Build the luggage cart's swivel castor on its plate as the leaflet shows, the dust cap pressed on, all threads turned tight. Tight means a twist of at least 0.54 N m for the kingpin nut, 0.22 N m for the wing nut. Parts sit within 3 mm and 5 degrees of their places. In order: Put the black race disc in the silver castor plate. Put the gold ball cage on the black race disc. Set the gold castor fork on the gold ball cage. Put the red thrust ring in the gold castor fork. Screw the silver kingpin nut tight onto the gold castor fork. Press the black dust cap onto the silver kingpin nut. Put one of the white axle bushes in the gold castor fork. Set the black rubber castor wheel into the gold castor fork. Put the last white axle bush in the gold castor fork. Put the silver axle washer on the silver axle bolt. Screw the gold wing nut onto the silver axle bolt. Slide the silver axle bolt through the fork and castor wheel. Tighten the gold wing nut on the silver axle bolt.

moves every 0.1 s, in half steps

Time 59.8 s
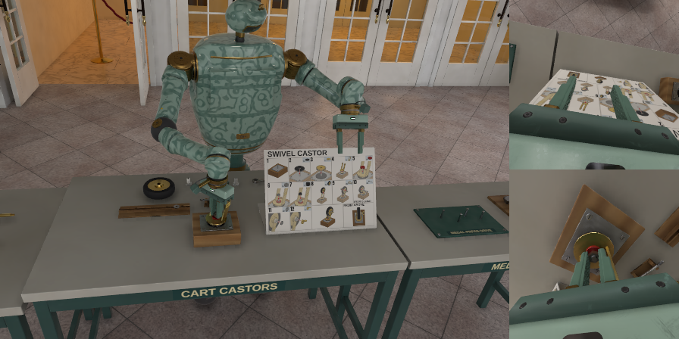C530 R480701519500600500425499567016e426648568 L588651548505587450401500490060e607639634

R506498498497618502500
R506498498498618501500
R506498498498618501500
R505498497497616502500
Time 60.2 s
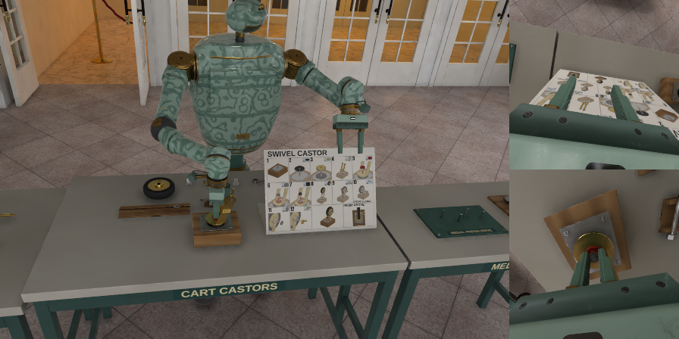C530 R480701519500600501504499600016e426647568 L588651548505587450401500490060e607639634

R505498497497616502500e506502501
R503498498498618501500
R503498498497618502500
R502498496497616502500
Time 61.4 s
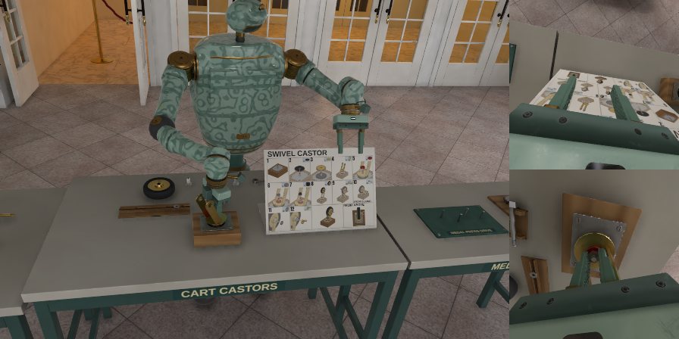C530 R480702519500600500547500412017e425646567 L589651548505587450401500490060e607639634

R501498502498560501506
R500498500500506500500
R500498500500450500500
R500498497502408499500
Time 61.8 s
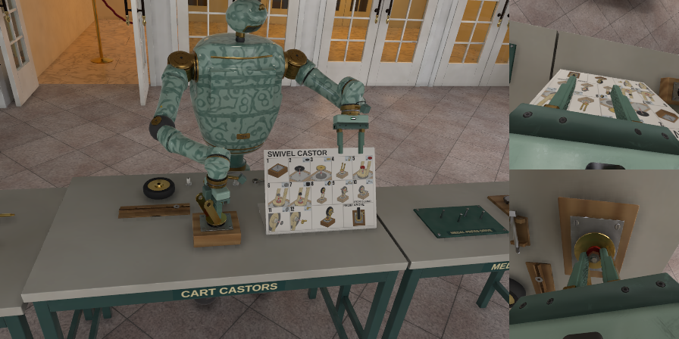C530 R480702519500600500556500417021e425646567 L589651548505587450401500490060e607639634

R500498497502390496500
R502498499500388497500
R502498499500388497500
R502498499500388497500
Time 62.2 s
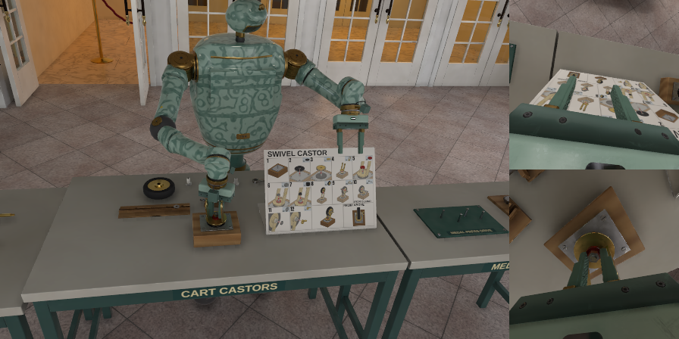C530 R480701519500600501599500487021e425646567 L589651548505587450401500490060e607639634

R502498499500388497500
R502498499502388499500
R503498500503388498500
R504500499502388496500
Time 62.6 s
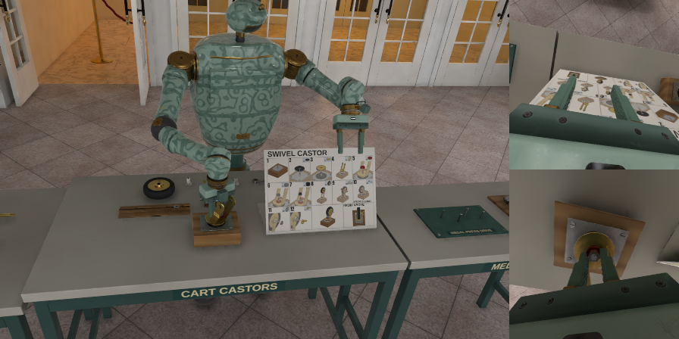C530 R480701519500600501575499566021e426647568 L589651548505587450401500490060e607639634

R504500499500388497500
R503500500500388497500
R504500502502388496500
R504500502502388496500
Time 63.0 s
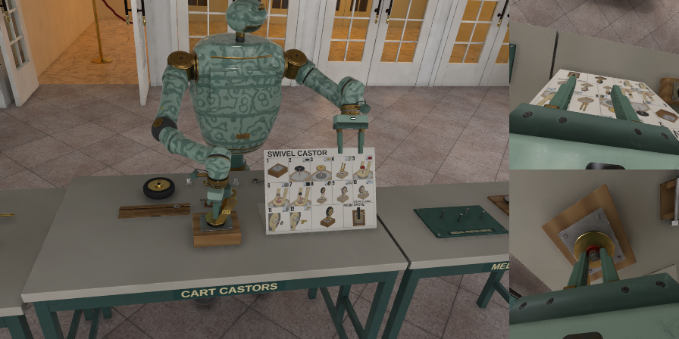C530 R481701519500600501499499600021e426648568 L588651548505587450401500490060e607639634

R501500502500388497500
R501498502502388499500
R501498502502388499500
R501498502502388496500
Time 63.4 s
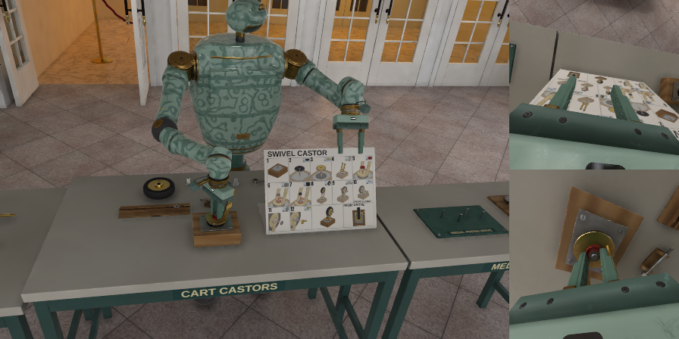C530 R481701519500600500424500565021e427648568 L589651548505587450401500490060e607639634

R501498502502388496500
R501498502502388496500
R501498502502388499500
R501498502502388499500
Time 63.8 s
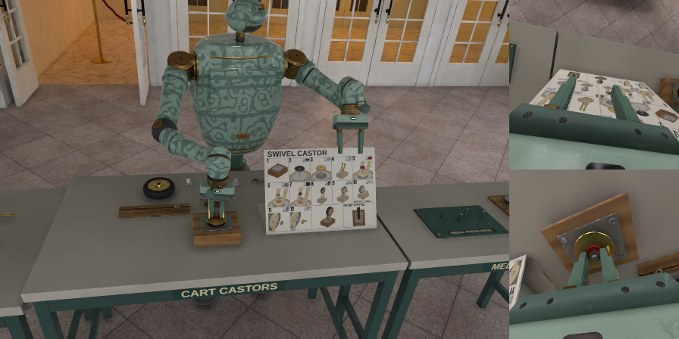C530 R480702520500600500401500486021e426649569 L588651548505587450401500490060e607639634

R501498502502388496500
R501498502502396496500
R501498502500436497500
R503498500500476500500
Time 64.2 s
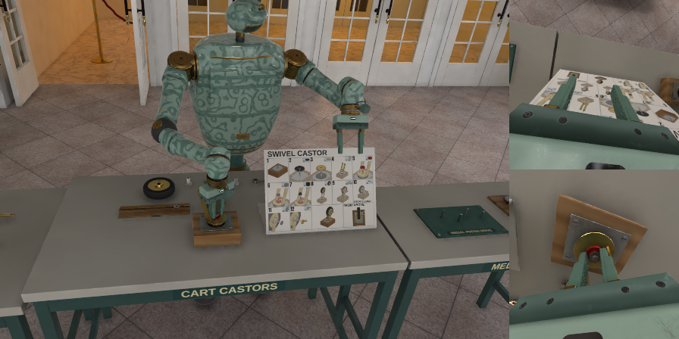C530 R480702519500600500427500432021e426649569 L588651548505587450401500490060e607639634

R503498500500496500500
hold
R501498502500500500490
R501498502500494500490
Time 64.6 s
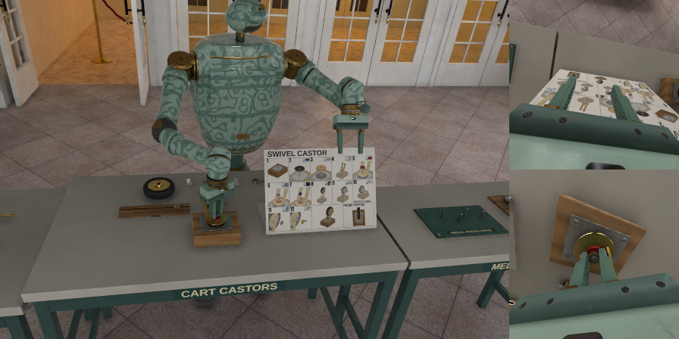C530 R480702519499600500428500430016e426649569 L588651547505587450401500490060e607639634

R503498505500498497491
R503498505499542498492
R503498505498590501492
R505498504498612501492
